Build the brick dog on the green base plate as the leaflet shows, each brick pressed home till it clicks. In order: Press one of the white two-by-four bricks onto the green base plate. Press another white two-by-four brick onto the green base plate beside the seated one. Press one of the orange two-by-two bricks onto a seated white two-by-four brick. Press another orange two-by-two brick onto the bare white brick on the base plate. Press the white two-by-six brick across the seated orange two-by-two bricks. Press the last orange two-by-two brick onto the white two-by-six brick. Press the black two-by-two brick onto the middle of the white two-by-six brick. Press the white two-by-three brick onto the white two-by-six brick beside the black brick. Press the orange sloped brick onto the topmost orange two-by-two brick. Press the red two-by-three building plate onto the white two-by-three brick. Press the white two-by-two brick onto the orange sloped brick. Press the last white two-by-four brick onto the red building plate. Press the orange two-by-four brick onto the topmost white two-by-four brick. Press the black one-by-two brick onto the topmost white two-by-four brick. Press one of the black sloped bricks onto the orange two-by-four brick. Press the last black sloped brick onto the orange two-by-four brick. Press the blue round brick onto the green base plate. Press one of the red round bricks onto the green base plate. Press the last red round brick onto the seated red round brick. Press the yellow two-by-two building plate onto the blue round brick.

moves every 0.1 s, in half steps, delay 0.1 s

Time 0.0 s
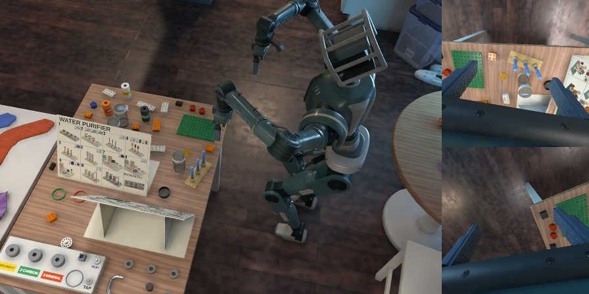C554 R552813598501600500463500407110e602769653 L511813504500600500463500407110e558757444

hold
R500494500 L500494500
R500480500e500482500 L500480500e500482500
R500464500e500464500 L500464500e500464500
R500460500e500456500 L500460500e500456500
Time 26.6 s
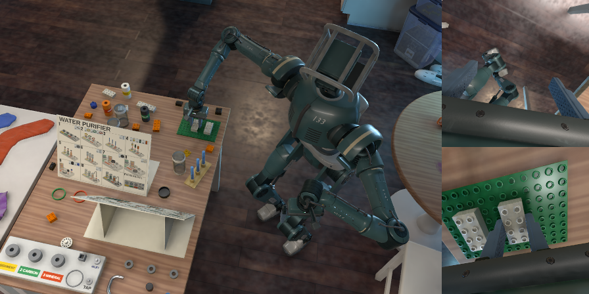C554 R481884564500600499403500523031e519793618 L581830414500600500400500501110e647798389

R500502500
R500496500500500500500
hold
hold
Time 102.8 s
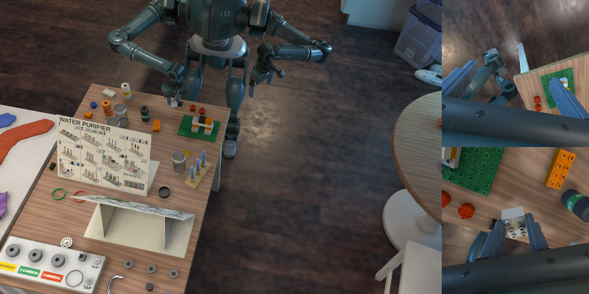C554 R454863581486599507414491449031e396799611 L553830576500600500429500429110e618797606

R579490445515424513500
R578494446518426513500
R574502451519432512500
R552518463515450508500
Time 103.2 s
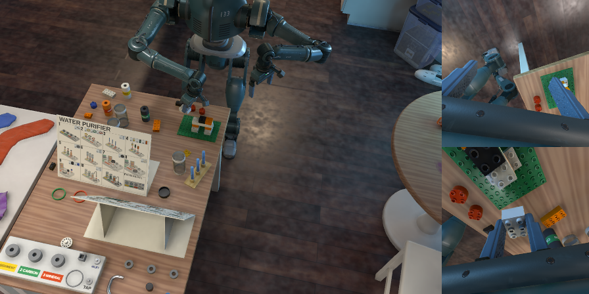C554 R470861569472596507454494411031e420797598 L553830576500600500429500429110e618797606

R530528478507470504500
R511524491503488503500
hold
hold
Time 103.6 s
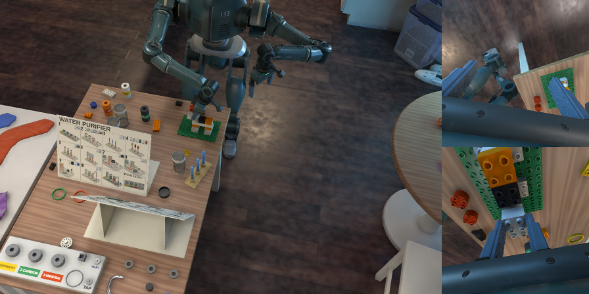C554 R478865564466594507478500402031e433798596 L553830576500600500429500429110e618797606

hold
R504502498501500499500
R510502498
R511504499501500499500
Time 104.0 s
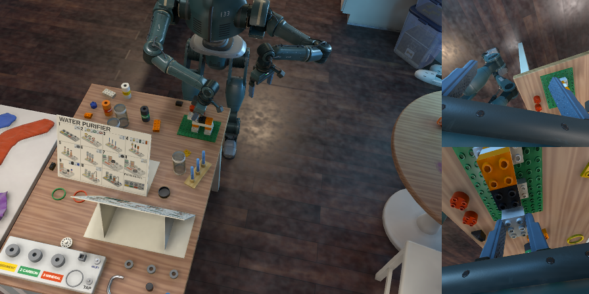C554 R479866563466594508478500402031e433798595 L553830576500600500429500429110e618797606

R507504501
R503506500
R500508500
R500508500
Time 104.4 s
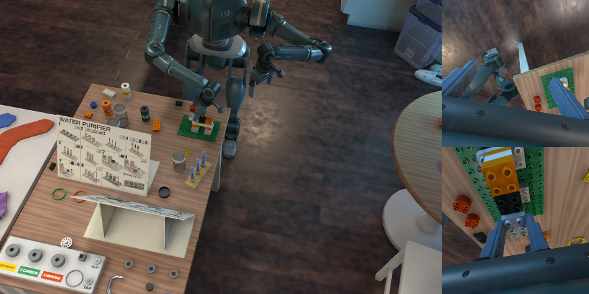C554 R480867563467594508478501402031e434799595 L553830576500600500429500429110e618797606

R500508500
R499510499
R500514500
R499518501
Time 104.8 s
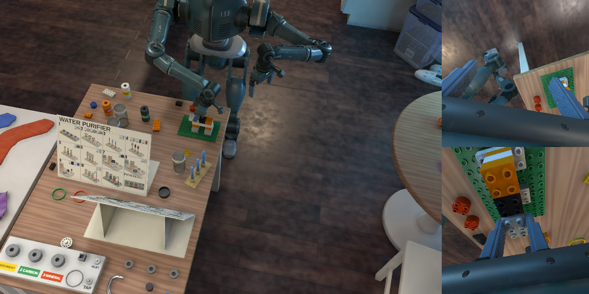C554 R480868564467594508478501402031e435800595 L553830576500600500429500429110e618797606

R499520501
hold
R499518501
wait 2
R499520501503500500500
R499522501
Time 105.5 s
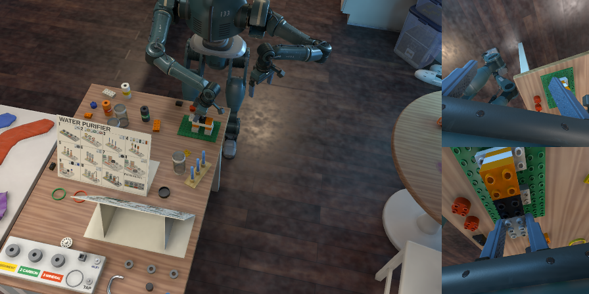C554 R480868564467594508478501402031e435800595 L553830576500600500429500429110e618797606

hold
hold
R499512501501500501511
R499504501
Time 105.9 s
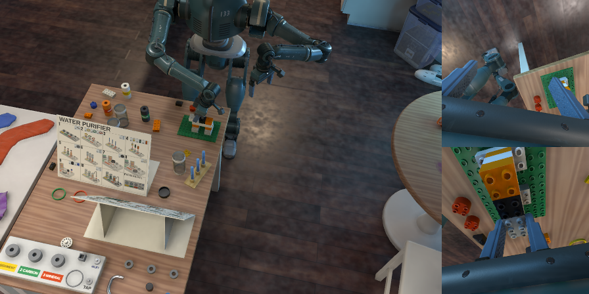C554 R480869563467594509478502402031e435800595 L553830576500600500429500429110e618797606

R499496499500500500500
R500492500
hold
hold
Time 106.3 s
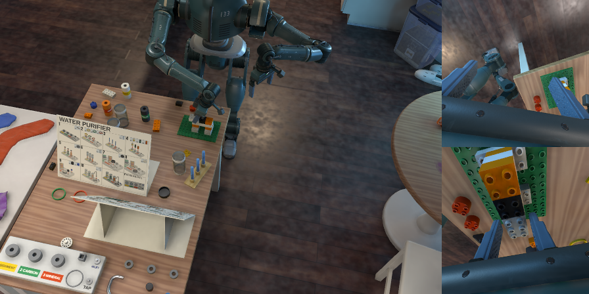C554 R480869564467594510478502402042e435800595 L553830576500600500429500429110e618797606

hold
hold
R497476500500500500506
R487452502499504499500
R449442508494516497500
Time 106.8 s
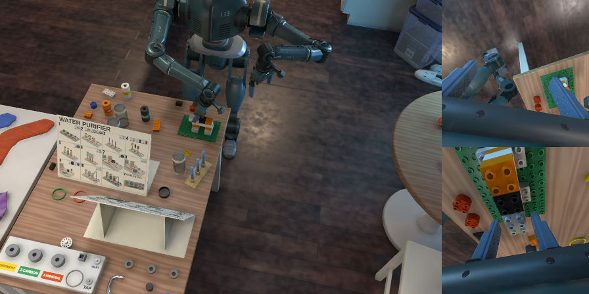C554 R479866564467594509478502403048e435800595 L553830576500600500429500429110e618797606

R407450516488530495500
R379464521487538494500
R371478521485540492500
R368486522487542494500
